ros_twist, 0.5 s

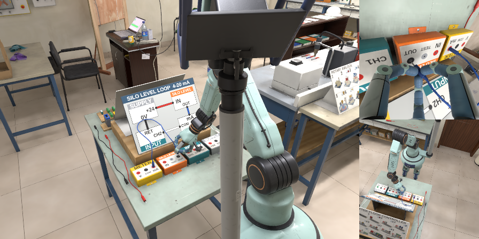R 492 50 80, 27 49 -83, 42 71 56, 9, tips 0 -11 132, 12 5 133, -12 5 133. Base. Camera -372 534 907, 73 -42 -54, -52 -86 -2

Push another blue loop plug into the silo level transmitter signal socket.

twist: {linear: {x: 0.003, y: 0.002, z: -0.016}, angular: {x: 0.00, y: -0.01, z: 0.00}}
gripper: {position: 0.000}
thumb: {thumb_x: 0.000, thumb_y: 0.000, thumb_z: 0.000}
index: {index_x: 0.000, index_y: 0.000, index_z: 0.000}
middle: {middle_x: 0.000, middle_y: 0.000, middle_z: 0.000}
cmd_vel: {linear: {x: 0.000, y: 0.000}, angular: {z: 0.000}}
